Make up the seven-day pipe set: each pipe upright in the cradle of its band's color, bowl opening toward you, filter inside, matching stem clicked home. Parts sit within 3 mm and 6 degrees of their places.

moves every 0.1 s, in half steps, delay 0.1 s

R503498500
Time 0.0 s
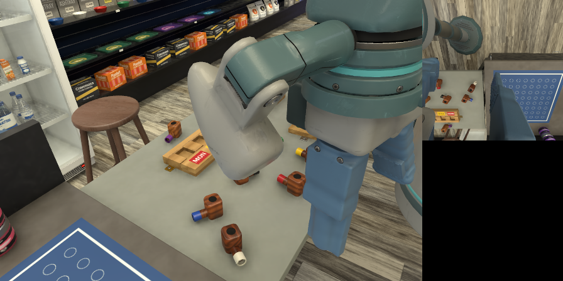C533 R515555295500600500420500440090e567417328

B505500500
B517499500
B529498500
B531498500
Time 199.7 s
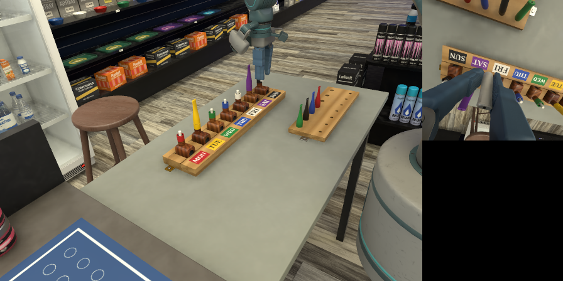C533 R524601498500600499440499420019e569485431

R418520503
R438518508
R461512510
R479506508
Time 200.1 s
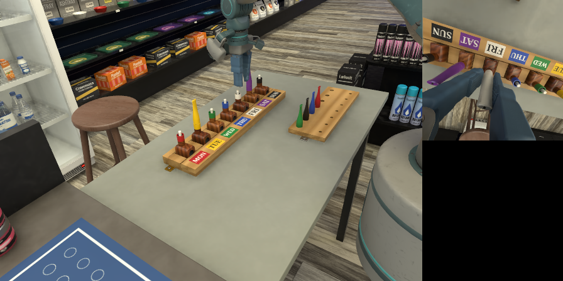C533 R508605500500600499440499420019e559494433

R492500506
hold
R501498499
hold
hold
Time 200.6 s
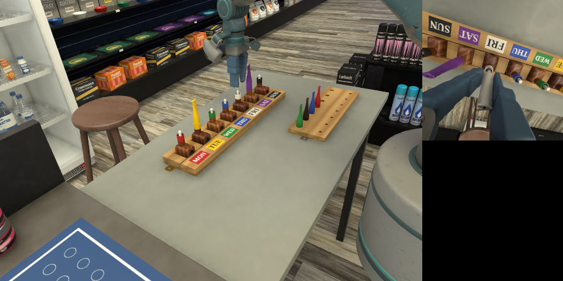C533 R506606501499600499440499420019e557496434

hold
hold
R503498500
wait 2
R503496497
hold
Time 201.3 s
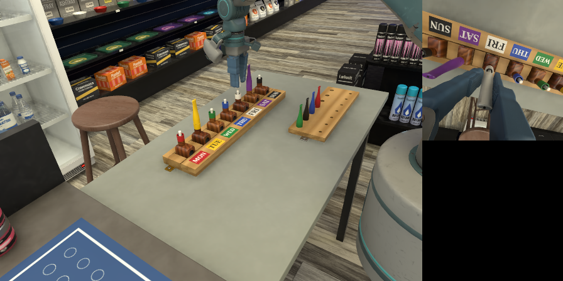C533 R506606501499600499440499420019e557497434

hold
R501498496501500499500
R501502496
R501504496
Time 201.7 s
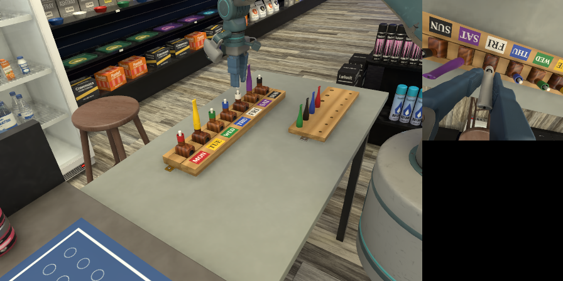C533 R506606501499600499440499420019e557496434

R503508497
R501510499
R501512499
R501514499
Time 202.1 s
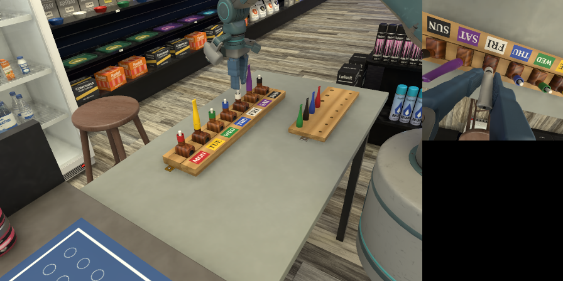C533 R506608500500600499440499420019e556497434

R501514499
R501514499
R501514499
R503514497
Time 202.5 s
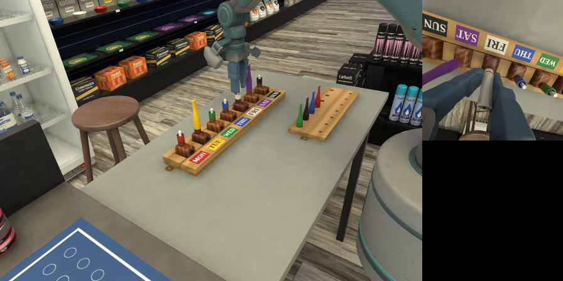C533 R506611501500600500440499420019e556499435

R503512497
R503508497
R503502497
R503490497
